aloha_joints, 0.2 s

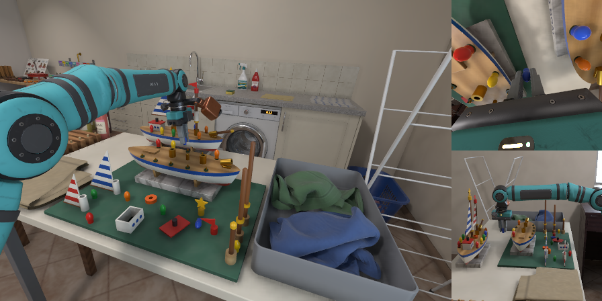R joints -9 33 59 -10 89 100, 967 110 131, 0 -17 -99, 100 0 0, 16. Base. Camera 276 -338 443, 86 33 -40, 38 -92 5
[-0.162, 0.581, 1.025, -0.170, 1.559, 1.738, 0.14, 0.000, 0.000, 0.000]

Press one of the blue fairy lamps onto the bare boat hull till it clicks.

[-0.104, 0.530, 1.071, -0.175, 1.553, 1.682, 0.00, 0.000, 0.000, 0.000]
